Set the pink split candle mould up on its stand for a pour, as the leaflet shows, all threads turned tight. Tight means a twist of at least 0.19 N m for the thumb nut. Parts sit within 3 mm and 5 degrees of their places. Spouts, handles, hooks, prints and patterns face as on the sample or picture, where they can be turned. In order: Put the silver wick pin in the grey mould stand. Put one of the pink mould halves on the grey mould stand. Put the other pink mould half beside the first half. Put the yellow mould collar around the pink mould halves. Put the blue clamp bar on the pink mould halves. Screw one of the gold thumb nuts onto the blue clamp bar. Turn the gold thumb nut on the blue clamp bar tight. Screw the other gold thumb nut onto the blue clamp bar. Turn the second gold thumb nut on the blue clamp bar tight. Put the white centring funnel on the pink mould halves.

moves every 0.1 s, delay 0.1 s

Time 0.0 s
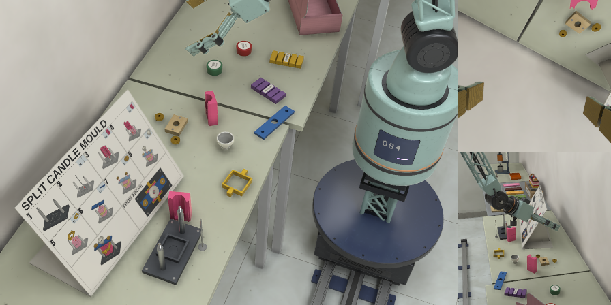C549 R473773606419559505501510401176e598620598

hold
B495500500
B483500500
B468500501
B456500501
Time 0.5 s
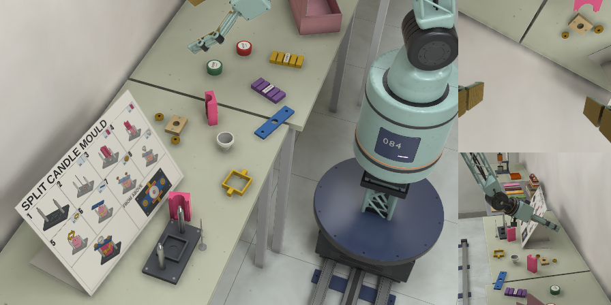C549 R477773615419559506501511401176e601620604

B451500501
B453500501
B461500501
B475500500
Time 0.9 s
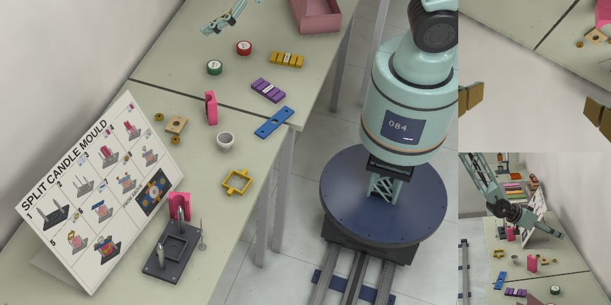C549 R483773631419559505502510401176e609620623

B490500500
hold
hold
hold
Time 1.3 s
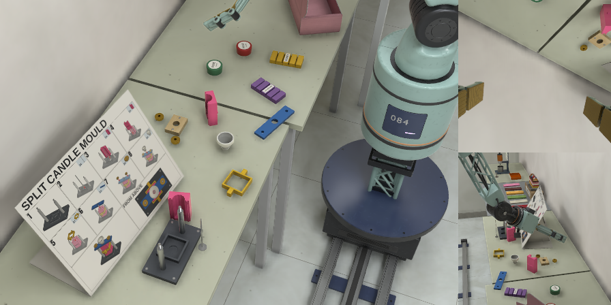C549 R484773633419559505502510401176e610620625

hold
hold
R500503500e500503500
R500510500e500510500
R500518500e500518500
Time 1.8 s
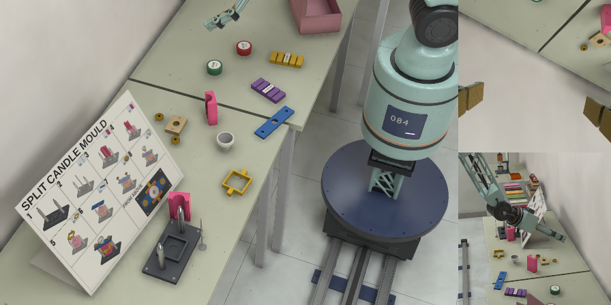C549 R484774633419559505502510401176e610622625

R500521500e500521500
R500519500e502521500
R500514500e502515500
hold
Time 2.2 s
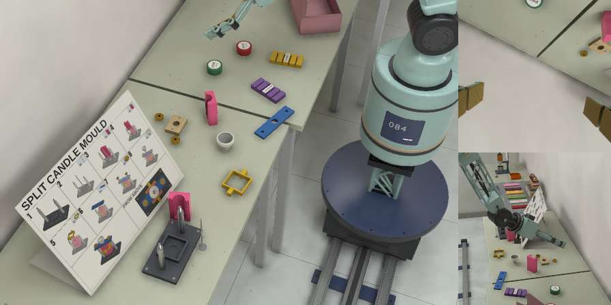C549 R484783633419559505502510401176e610631625

hold
hold
hold
hold
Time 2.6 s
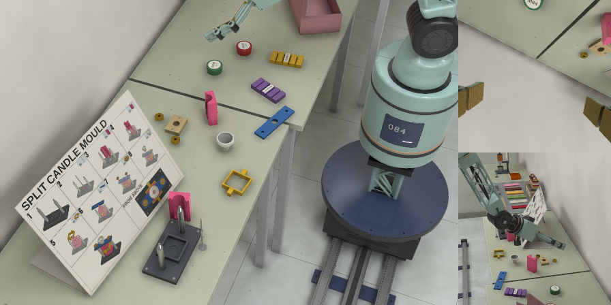C549 R484784633419559505501510401176e610631625

hold
R500501499
R499501496501498500500
R498501493502497499500
R497501490503496499500
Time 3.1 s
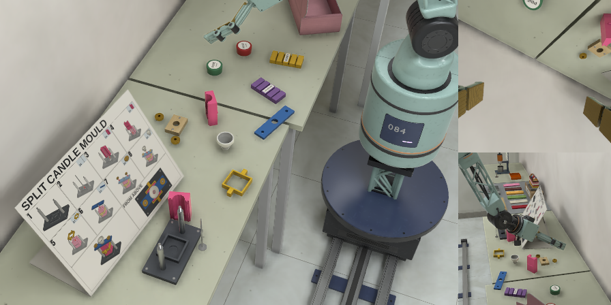C549 R484784631419559504504512401176e609631625

R496501486504494499500
R495502483505492498500
R495503480505491498500
R495504476506490498500
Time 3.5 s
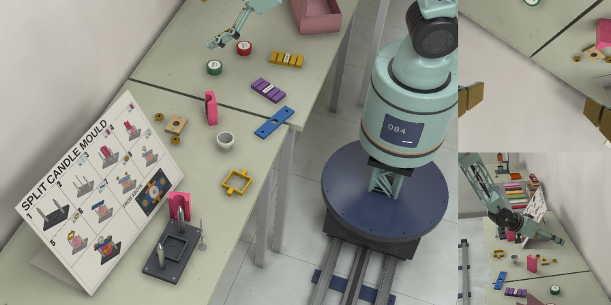C549 R482785623421561499516520403176e608631623

R495504473507488498500
R495503470508486498500
R495503468509485498500
R495505465510484498500
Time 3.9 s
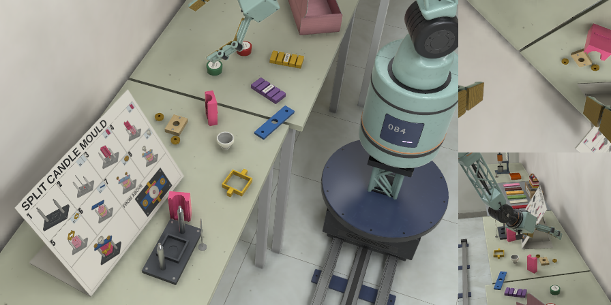C549 R480786611423564494533531411176e606632620

R495504463511483498500
R496504461511481498500
R499504459511480498500
R499505458512480498500
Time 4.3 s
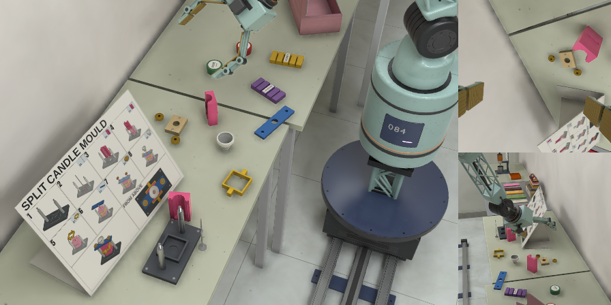C549 R478789592429569485559546433176e604633616

R500505456513479499500
R501505455514478500500
R502505455514477500500
R503504454514476500500
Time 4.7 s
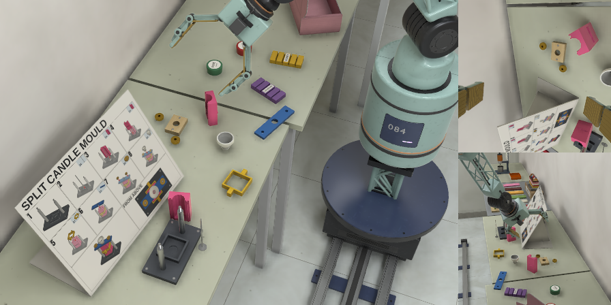C549 R478791573436574479576557468176e601634610

R504504455514476501500
R506504454514476501500
R507504454515476502500
R509504455515475502500
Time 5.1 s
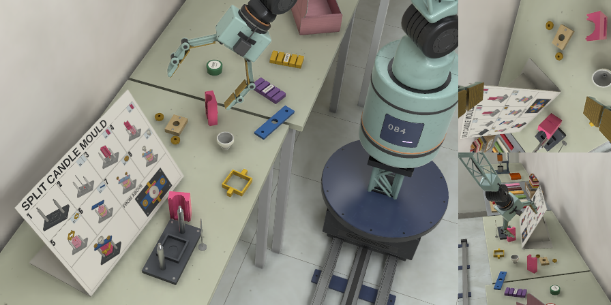C549 R480791556442578476579561505176e599635603

R510504455515475503500
R510503457515476503500
R512504457515476503500
R512504458514477504500
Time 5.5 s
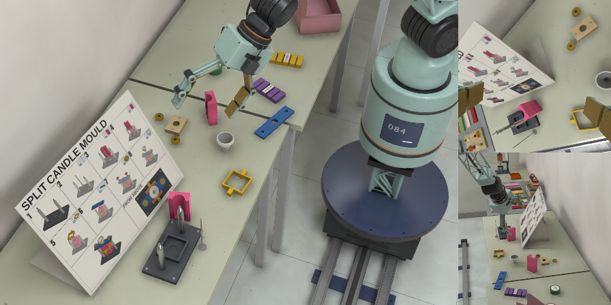C549 R484792536448582476565556552176e599636596

R512503460513477504500
R512502462514477504500
R511500464513478504500
R511500466513479504500
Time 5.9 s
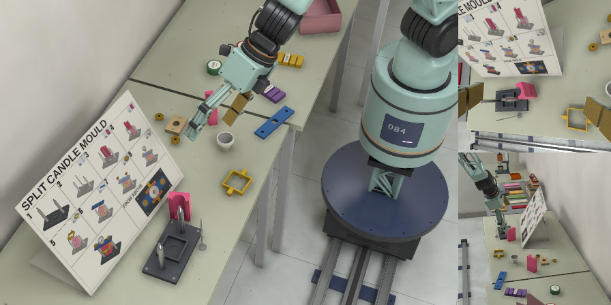C549 R488792522451584478543546578176e599638588

R511499468512480504500
R511498469511481504500
R509497472511482504500
R509496474511483504500
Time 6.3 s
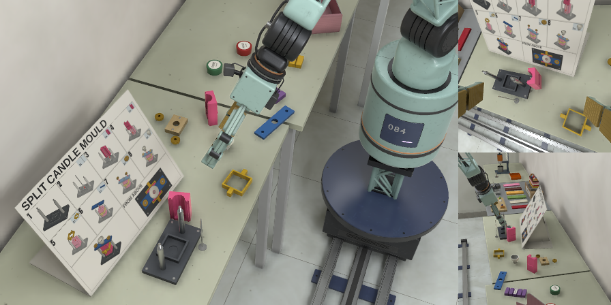C549 R492791507452586481512528595176e600640581

R508496475510484504500
R508496477509485504500
R508497479508487504500
R507497480507488503500
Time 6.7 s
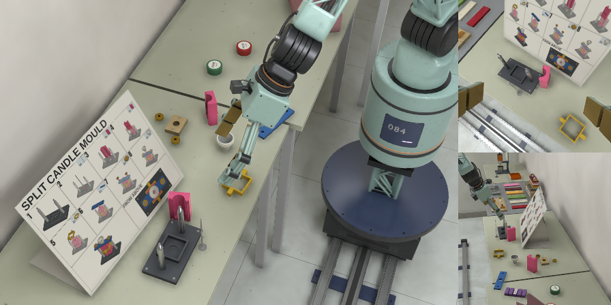C549 R496789497451585483489514598176e602641575

R506496482507489503500
R505496485506490503500
R506497487505492502500
R504497490504494502500
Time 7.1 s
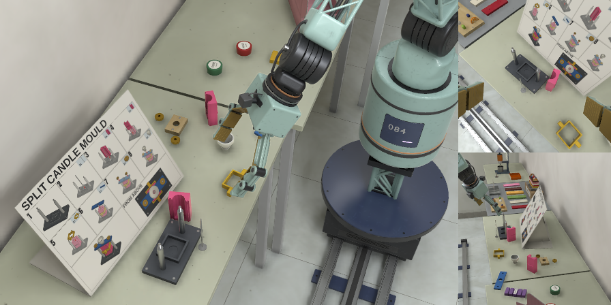C549 R498788491450585484475503597176e603642571

R503497492503495502500
R502498494502496501500
R501499496501497501500
R501500498
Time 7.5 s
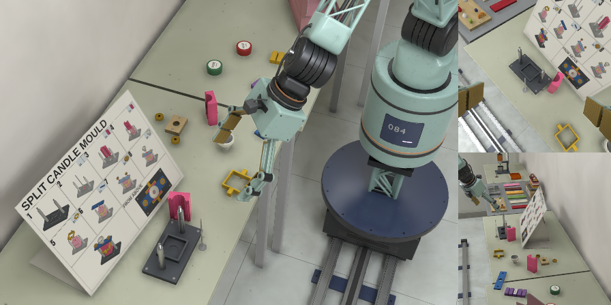C549 R499787488449585484470500595176e604642570

hold
hold
hold
R494509494500500500460
R487519488500500499460
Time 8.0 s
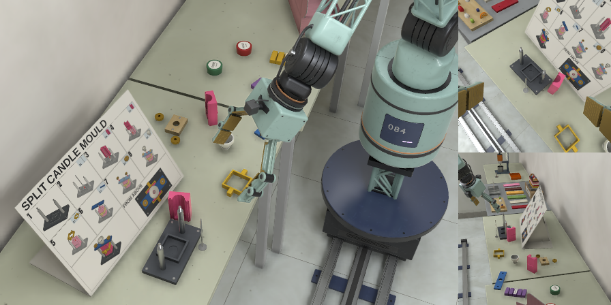C549 R499787488449585484470500595176e603642569

R481530481500501499460
R480532479500501500460
R483528481500500501460
R487519487499499501460
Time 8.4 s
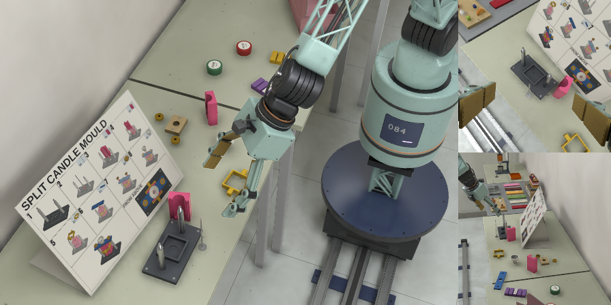C549 R491800480451586486471499596129e592651558

R494508493498499501460
R497503497499500501460
R500500500500500501460
R500499500500500500460
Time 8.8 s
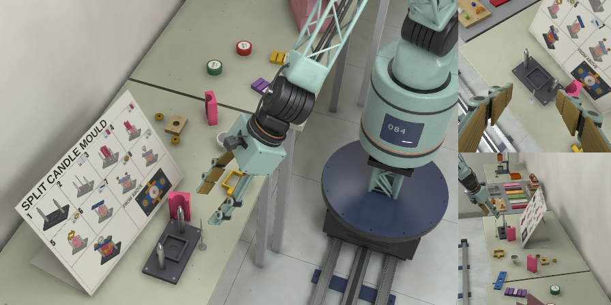C549 R488804478450585485471500596064e590653556

R500499500499500500470
hold
hold
R497511499
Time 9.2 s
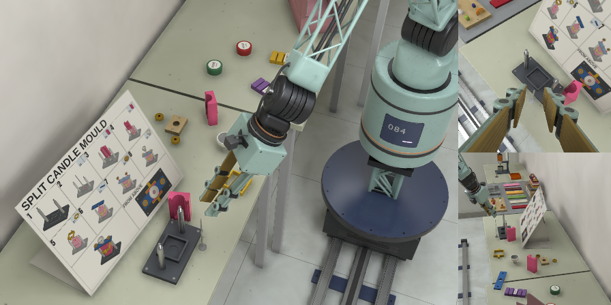C549 R488803478450585484471501596034e590653556

R494522498
R491529497
R492526497500499501500
R493525497
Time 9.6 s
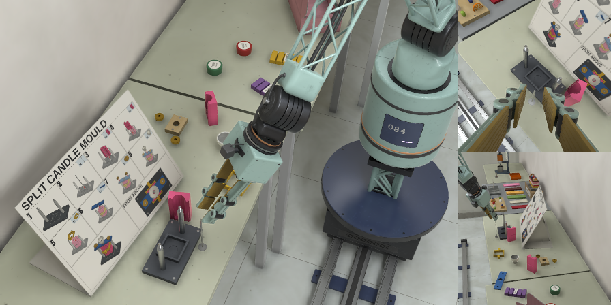C549 R486813477450585484471500596034e584658551

R494523498
R494520499500500500500
R495517499
R497510499
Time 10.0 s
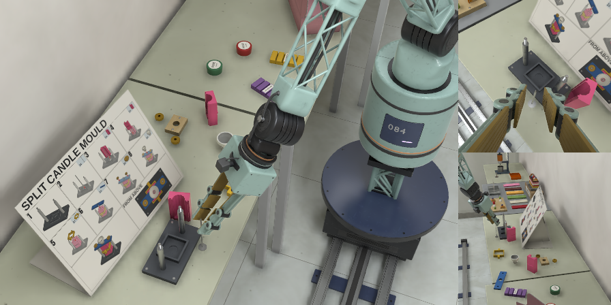C549 R483822476450585484470500595034e579664547

R498503499
R500499500
R500500500500500500466
hold
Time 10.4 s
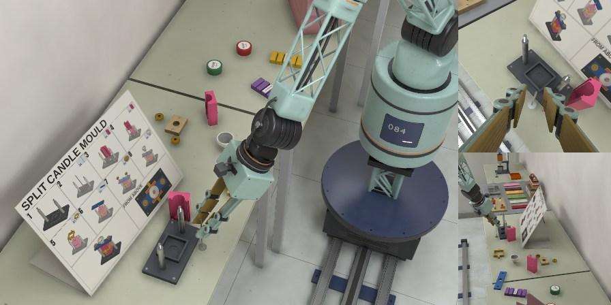C549 R482824476450585484470500595034e579664546

hold
hold
hold
hold
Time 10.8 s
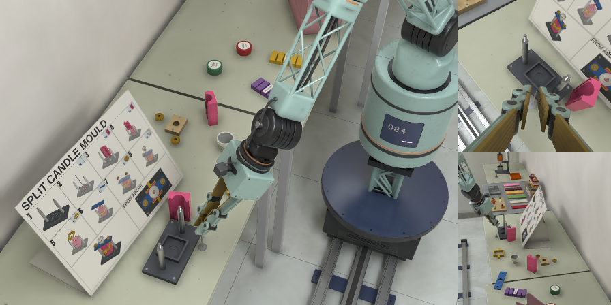C549 R482824476450585484470500595003e579664546

hold
hold
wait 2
R499488500
R495477499
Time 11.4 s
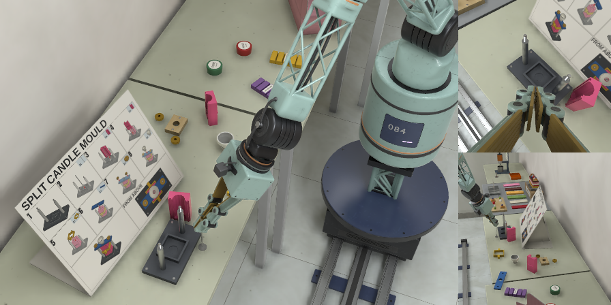C549 R482822476449585484470500595002e580663547

R482473497
R466480494500500499500
R458490493500500499500
R460499493
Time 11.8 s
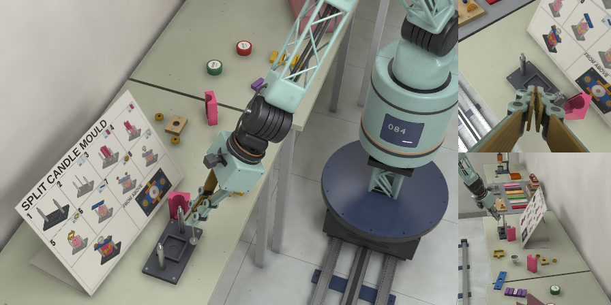C549 R472814474451586485470500595002e576664549

R473510496
R489517499
R498511500
hold
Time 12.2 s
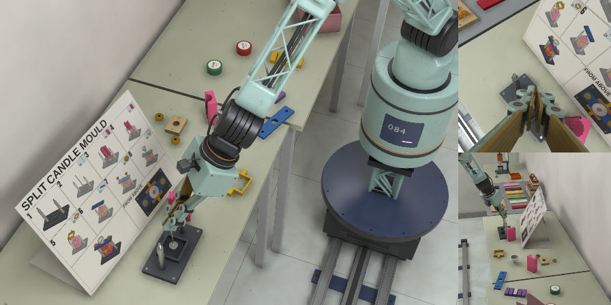C549 R463818473450585484470500595002e570669547

hold
hold
R500501500
R500503500
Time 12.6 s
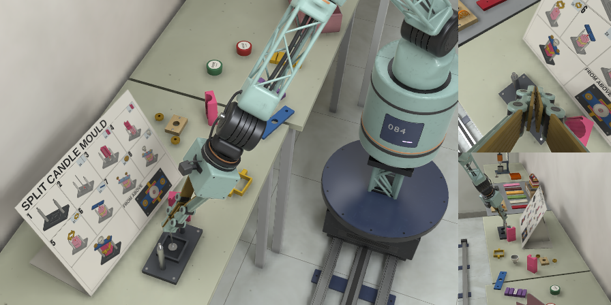C549 R463818473450585484470500595002e570669547

R499505500
R499506500
R500505500
R501505500
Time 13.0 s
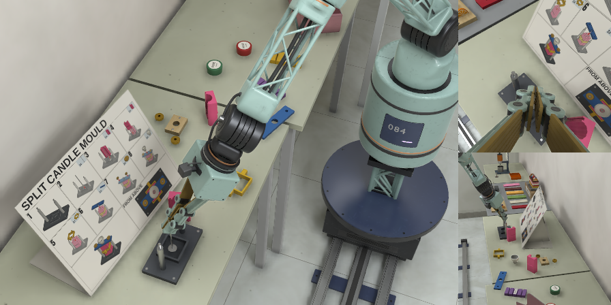C549 R463821473450585484470500595002e569670546

R501504500
R500503500
hold
R500502500500500499500
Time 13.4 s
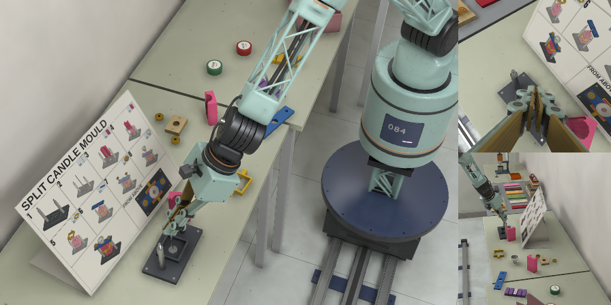C549 R463822473450585484470500595002e569670546

hold
hold
R500500500500500500500
hold
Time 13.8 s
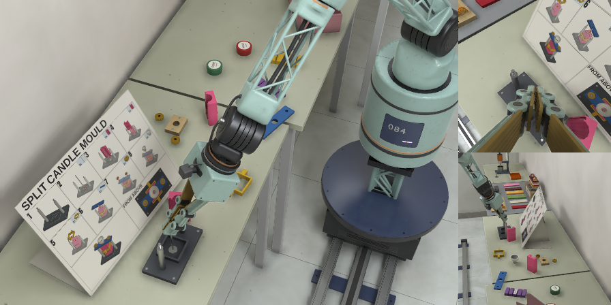C549 R463822473450585484470500595002e569670546

hold
hold
R500500500500500500522
hold
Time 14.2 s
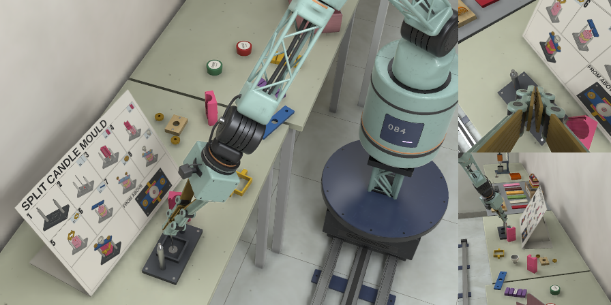C549 R463822473450585484470500595002e569670546

hold
hold
hold
hold
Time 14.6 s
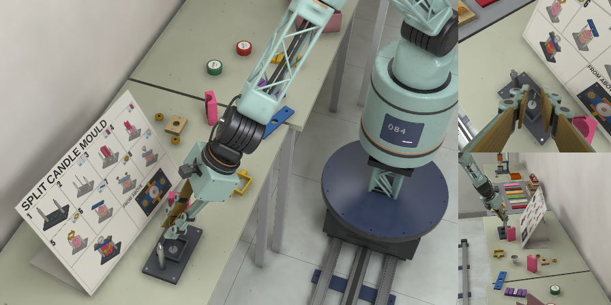C549 R463822473450585484470500595028e569670546

hold
hold
hold
hold
R500488499
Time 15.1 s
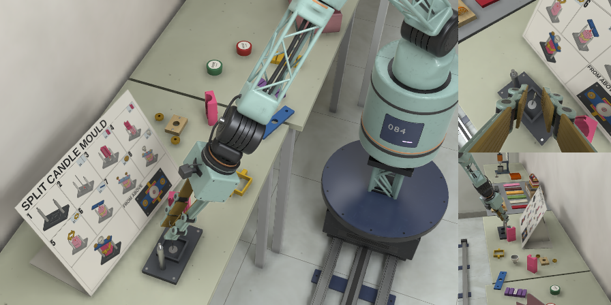C549 R463822473450585484470500595028e569670546

R500474501
R502461509500500498500
R503458519501500497540
R506465533501501495540
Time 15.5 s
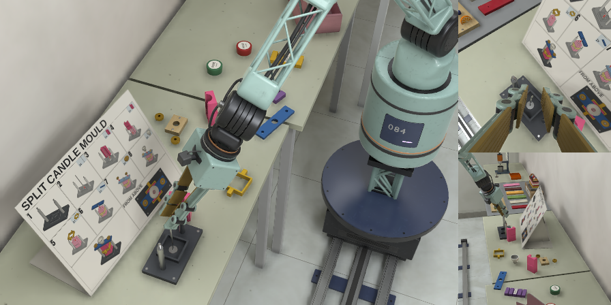C549 R464805478452586484470501595028e574663553

R509478544502501494540
R509492551502501493540
R510499553502501492532
R510505555503501492500
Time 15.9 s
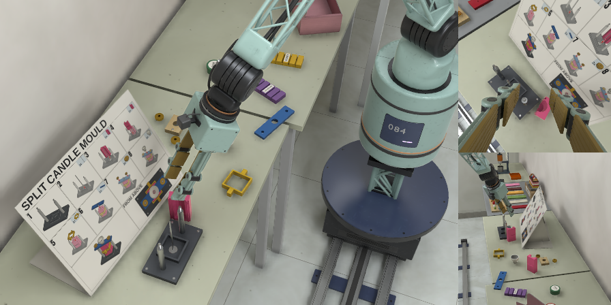C549 R468801497459590486471502596074e578654567

R510508555503501492500
R510508554503501492500
R510509554503502492500
R511509555504502492500
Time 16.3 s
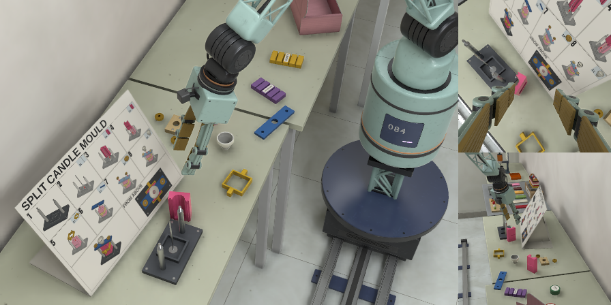C549 R473804523469594489473502596077e578650578

R511509555504501491500
R510509555504501491500
R510509555504502492500
R510509554503502492500
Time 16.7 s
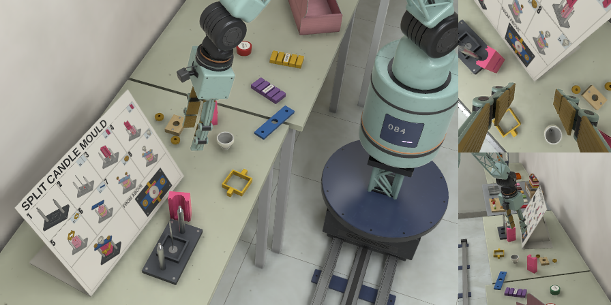C549 R477807544478597492474502596077e577648588

R511509554504501492500
R510509555504501492500
R511509554504502492500
R510509555504502492500
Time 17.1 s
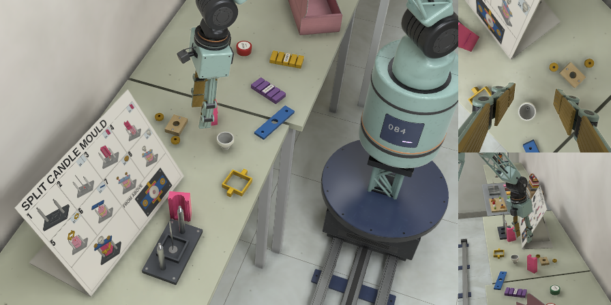C549 R482811567489599495475502597077e574647598

R510509553504501493500
R509508549504501493500
R508507541504501494500
R506506529504501495500
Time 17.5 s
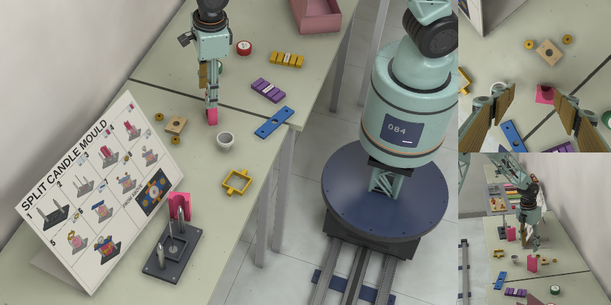C549 R486814587497600497477502597077e571647607

R504504518
hold
R501501503
hold
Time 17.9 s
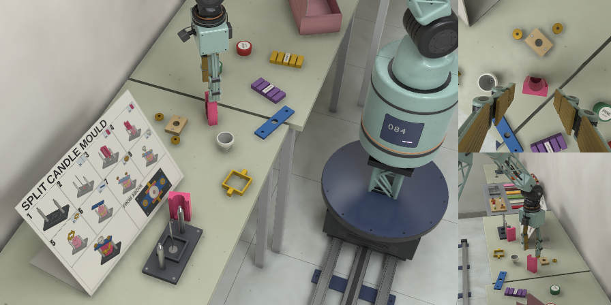C549 R487814592500600499477501597077e570648608

hold
R500511500
R500521500
R500524500
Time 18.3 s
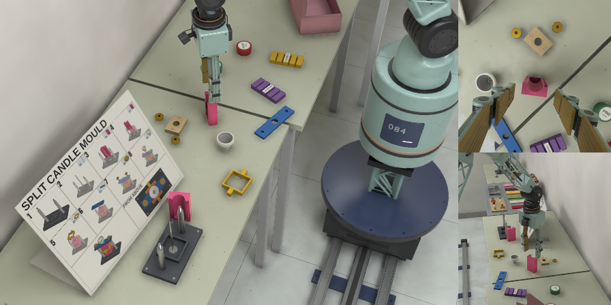C549 R487821592500600500477500597077e567650607

R501519500
R500511500
hold
hold
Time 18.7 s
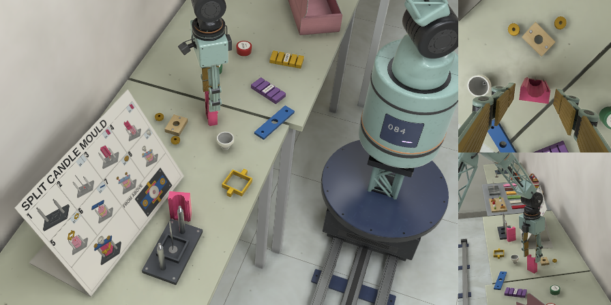C549 R487824592500600500477500597077e564652606

R500500500500500500469
hold
hold
hold
